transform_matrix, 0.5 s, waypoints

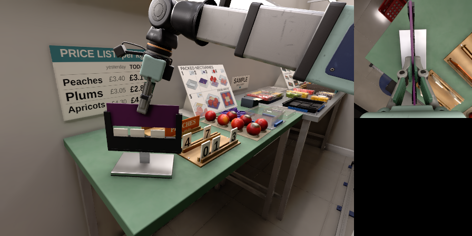R 146 -642 185, 19 -22 -96, -75 -66 0, 3. Base. Camera 423 -257 321, -69 -64 -33, -69 72 3
matrix: 0.632 -0.751 0.193 0.146 -0.717 -0.661 -0.221 -0.642 0.293 0.002 -0.956 0.185; gripper: 0.003
base: 0.000 0.000 0.000

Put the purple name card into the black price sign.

matrix: 0.631 -0.751 0.195 0.146 -0.720 -0.661 -0.214 -0.641 0.289 -0.005 -0.957 0.178; gripper: 0.035
